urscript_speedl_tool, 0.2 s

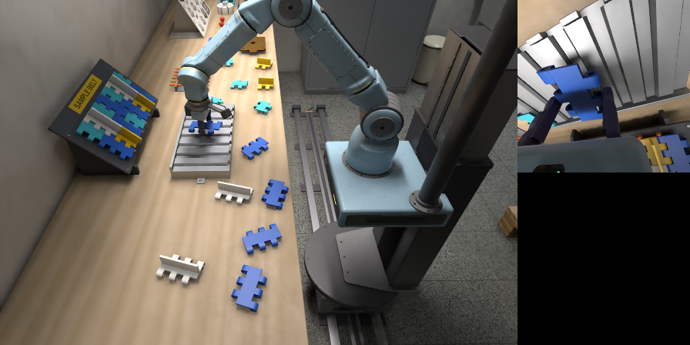R -186 650 898, 0 100 0, -17 0 -99, 65. Base. Camera 738, -1 68 73, 100 1 0

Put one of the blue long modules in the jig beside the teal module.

speedl(in_tool([0.013, -0.264, -0.003, -0.01, 0.00, -0.30]), a=5)
rq_move(45)
set_base([0.000, 0.000, 0.00])
